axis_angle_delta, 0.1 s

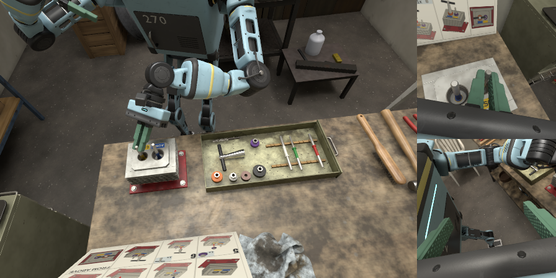R 312 -99 382, -11 83 -55, 99 2 -16, 110. L 638 91 164, 79 -15 -59, -18 -98 0, 8. Base. Camera 913 393 720, -51 -17 -84, -24 97 -5

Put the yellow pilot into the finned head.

right position: 0.0 0.0 0.0
left position: 0.0 0.0 -0.2; rotation: 0.04 -0.04 1.00 0.5; gripper: 2.6
base: 0.0 0.0 0.0
